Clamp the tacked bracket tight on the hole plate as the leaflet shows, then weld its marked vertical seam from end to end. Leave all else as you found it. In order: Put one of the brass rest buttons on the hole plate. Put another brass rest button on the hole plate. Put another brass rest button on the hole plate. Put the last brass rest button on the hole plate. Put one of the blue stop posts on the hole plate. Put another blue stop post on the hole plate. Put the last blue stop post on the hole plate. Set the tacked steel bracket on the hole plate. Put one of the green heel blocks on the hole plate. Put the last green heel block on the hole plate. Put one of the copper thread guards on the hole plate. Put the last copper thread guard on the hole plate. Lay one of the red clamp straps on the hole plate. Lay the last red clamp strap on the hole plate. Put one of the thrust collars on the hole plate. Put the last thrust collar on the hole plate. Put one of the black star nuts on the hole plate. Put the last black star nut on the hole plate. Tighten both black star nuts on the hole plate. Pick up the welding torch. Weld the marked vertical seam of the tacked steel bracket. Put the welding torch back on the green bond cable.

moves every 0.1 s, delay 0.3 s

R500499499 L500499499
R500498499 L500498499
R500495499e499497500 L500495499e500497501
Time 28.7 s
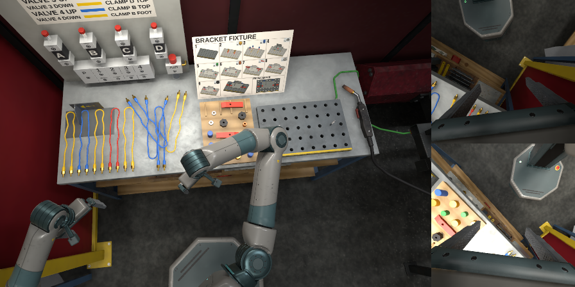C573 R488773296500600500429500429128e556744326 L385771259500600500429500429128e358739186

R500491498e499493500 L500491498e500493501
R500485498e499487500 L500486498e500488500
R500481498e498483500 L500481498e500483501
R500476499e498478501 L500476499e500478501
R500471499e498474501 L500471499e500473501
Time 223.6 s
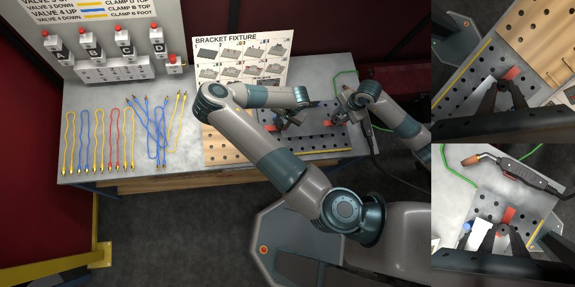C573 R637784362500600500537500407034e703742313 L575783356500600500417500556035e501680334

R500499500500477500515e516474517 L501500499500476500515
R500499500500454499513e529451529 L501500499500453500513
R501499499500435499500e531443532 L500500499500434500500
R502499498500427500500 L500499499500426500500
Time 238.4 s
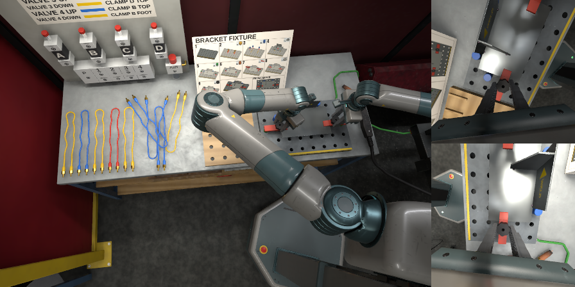C573 R637784362500600500511500599034e715706329 L575784356500600500547500412035e499688331

R501499499501577500500 L500499499500577500500
R501499500501577500500 L500499499500577500500
R501499500501577500500 L500499499500577501500
R501499500501577500500 L500499500500577501500e504493505
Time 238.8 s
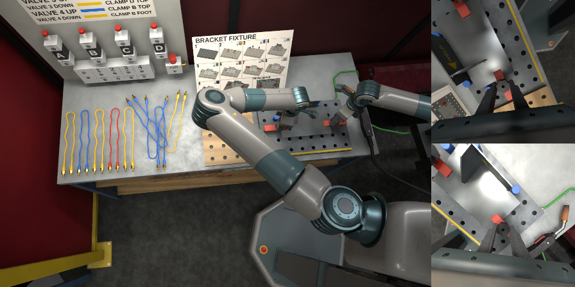C573 R637785362500600500587500550034e715713327 L575785356500600500456500410035e500685332

R501499500501577500500 L500499500500577501500
R501499500501578500500 L500499500500577501500e505491506
R501499500501578500500 L500499500500577501500
R501499500501574500500 L500499500500573501500
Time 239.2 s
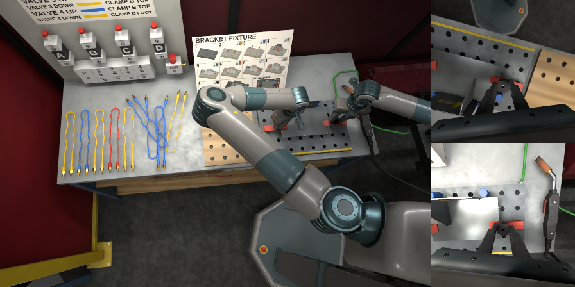C573 R637785362500600500595500469034e714719325 L575785356500600500404500472035e501683333

R501499500501554499500 L500499500500554501500
L501499500500532501500
R501499499500513499500 Le503496503
hold
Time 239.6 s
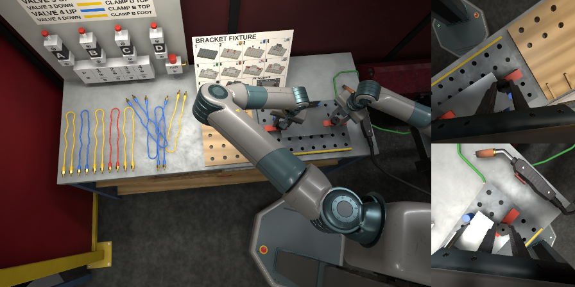C573 R637785362500600500545500411034e712726322 L575785356500600500412500547035e501681334

hold
hold
R501499499500477500515 L501499500501476500514
R501499499500453499512 L501499500501453500512e499503499
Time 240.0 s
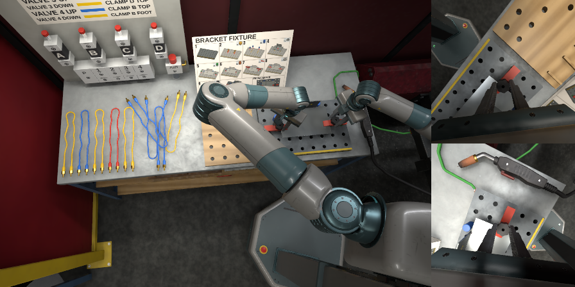C573 R637785362500600500535500406034e712727322 L575785356500600500418500558035e502681334

R501499499500434499500e503481508 L501499499501434500500
R501499499500426499500 L501498498500427500500
R500499498500424500500 L500498498500424500500
R501499499500423500500 L500499498500423500500e498506498
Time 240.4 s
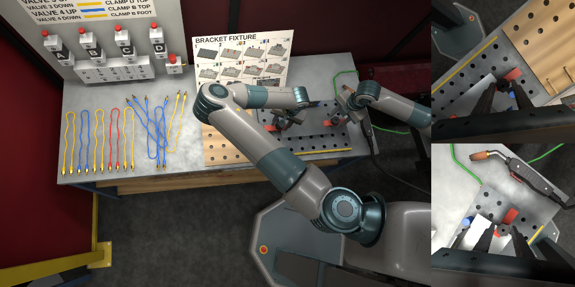C573 R637785362500600500559500419046e712725323 L575785357500600500406500533047e502681334

R501499498499423500500 L500499499500423500500
R501499499499423500500 L501499499501423500500
R501499499499424500500 L501499499501423500500
R501499499499424500500 L501499499501423500500e499508498
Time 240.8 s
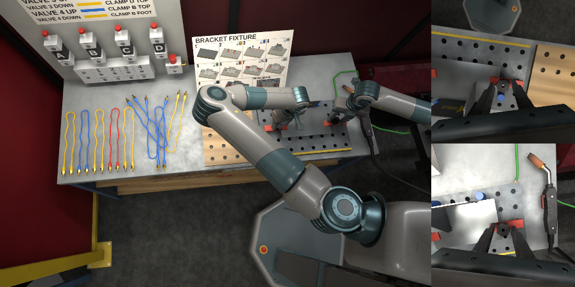C573 R637785362501600501599499488046e714719325 L575785357500600500411500454047e501684333

R501498499500423501500 L500499498500423500500
R501498498499423501500 L501499499501423500500
R501498499500423500500 L501499498501423500500e500506499
R500499498500423500500 L501499499501423500500
